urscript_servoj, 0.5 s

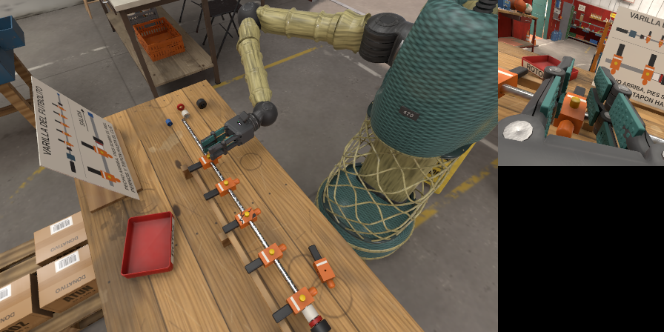R joints 83 76 78 132 -22 60 105, 736 -343 128, 100 -1 0, -1 -100 -1, 29. Torso joints 565. Base. Camera 983 157 734, -38 -48 -79, -75 66 -4
servoj([1.4458, 1.3250, 1.3583, 2.3079, -0.3870, 1.0403, 1.8402])
rq_move(190)
set_torso([0.565])
set_base([0.000, 0.000, 0.0000])

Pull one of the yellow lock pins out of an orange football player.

servoj([1.4334, 1.3144, 1.3502, 2.2944, -0.4094, 1.0442, 1.8579])
rq_move(255)
